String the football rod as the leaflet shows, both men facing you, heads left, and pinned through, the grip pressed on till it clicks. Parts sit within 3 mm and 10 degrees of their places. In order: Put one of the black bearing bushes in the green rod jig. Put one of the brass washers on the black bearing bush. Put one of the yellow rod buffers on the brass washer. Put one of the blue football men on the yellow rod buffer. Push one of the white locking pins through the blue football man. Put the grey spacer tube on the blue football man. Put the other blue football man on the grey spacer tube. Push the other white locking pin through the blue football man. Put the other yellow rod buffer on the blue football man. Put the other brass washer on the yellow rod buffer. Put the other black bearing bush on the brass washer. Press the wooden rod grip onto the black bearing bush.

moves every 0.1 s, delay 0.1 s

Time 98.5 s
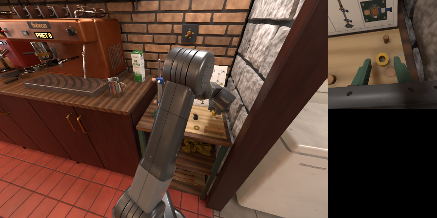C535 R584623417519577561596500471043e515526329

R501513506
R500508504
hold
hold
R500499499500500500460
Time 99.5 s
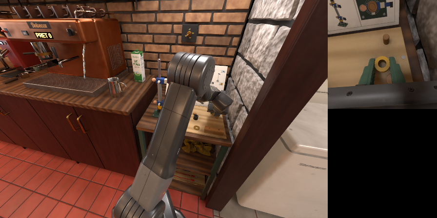C535 R585629420519577561595500470026e518529333

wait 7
R499499499
hold
hold
R499489499
R497478499
R490466500
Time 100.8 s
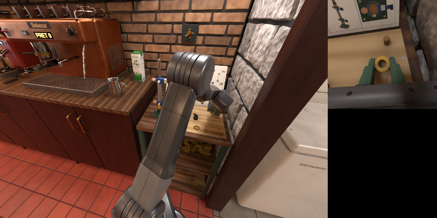C535 R585626420519576562595500470026e517528332

R482458501
R472455500
R466458500500499500500
R464460500
R464461501
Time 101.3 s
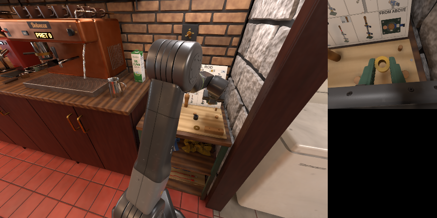C535 R572605421519576562596500470026e506520323

R464460501500499500500
R463460501
R463460501
R463460500
R464460500500499500500
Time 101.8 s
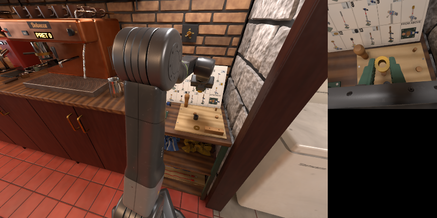C535 R553584422519576562596500471026e494514311

R464460501
R464461501
R463461501
R463460500500499500500
R463460501
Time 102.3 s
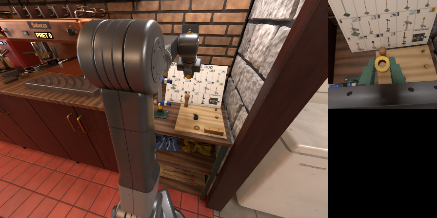C535 R533563422518577562596500472026e486512302

R464461501
R464461501
R463462500500499500500
R461464501
R457473501
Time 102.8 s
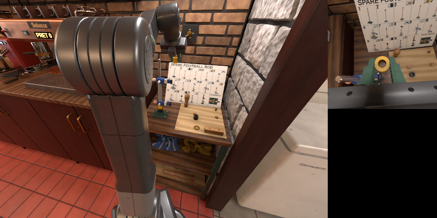C535 R513542423518577562596499473026e483511298

R455483501500499501500
R462493501
R473499501
R486501500
R496501499
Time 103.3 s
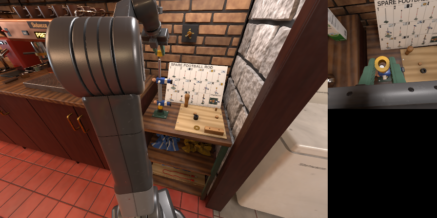C535 R495536423517577562596500474026e481511298

hold
hold
hold
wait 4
R500506499
R500512499
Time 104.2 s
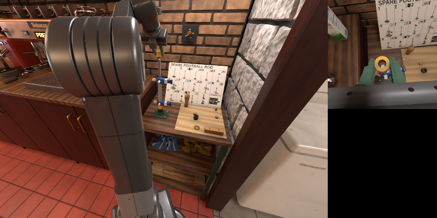C535 R494536423517577562596500474026e480511297

R500514499
R500518499
R500529499
R500540500
R500544499
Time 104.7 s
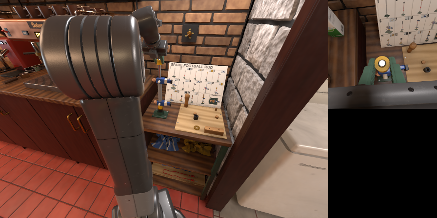C535 R495549423517577562596500474026e481511296

R500541499
R500530499
R500518499
R500507499
hold
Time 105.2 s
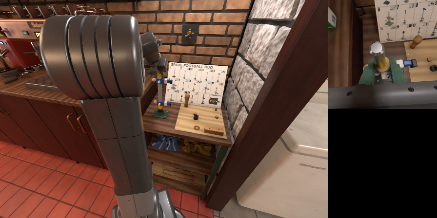C535 R495565423517577562596500474026e481511296

hold
R499500499500500500515
hold
hold
hold
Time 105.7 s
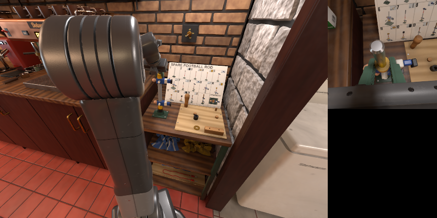C535 R494565423517577562596500474032e481511295

R500500500
hold
hold
R500499499
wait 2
R497498490
R497496479500500500504
R506499469500504500500
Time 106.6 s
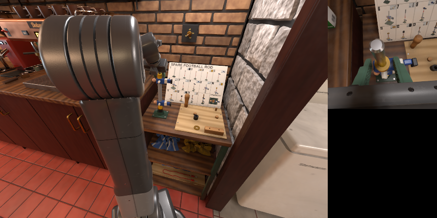C535 R494565422517577562596500474041e481511294

R518506466500510500509
R531515470500515500500
R539523476500518500500
R540531480500519500500
R536536482500519499500
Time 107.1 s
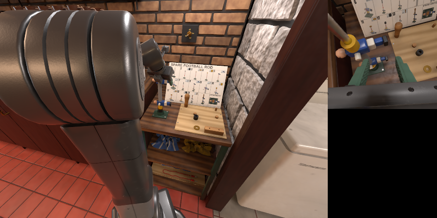C535 R506570407529577558589500455050e482510283

R534539483499520499500
R533541483499520500500
R532542483500519500500
R531542483500519499500
R531542483500519499500
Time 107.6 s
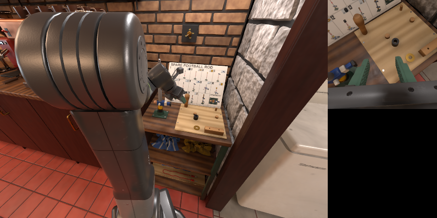C535 R525592397547577543568500426050e482510290

R531542483500519500500
R530541482500519500500
R529539483500518500500
R523531487500515500500
R515521491500510499500
